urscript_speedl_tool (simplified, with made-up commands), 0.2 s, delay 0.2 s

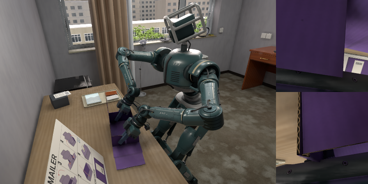R -158 612 892, -56 82 -14, 23 -1 -97, 7. L -113 607 681, -66 73 -16, 23 0 -97, 2. Base. Camera 1437, -2 43 90, 100 4 0

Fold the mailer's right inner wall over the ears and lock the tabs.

right: speedl(in_tool([-0.009, 0.000, -0.014, 0.00, 0.00, 0.00]), a=5)
right: rq_move(220)
left: speedl(in_tool([0.000, 0.000, 0.000, 0.00, 0.00, 0.00]), a=5)
left: rq_move(244)
set_base([0.000, 0.000, 0.00])
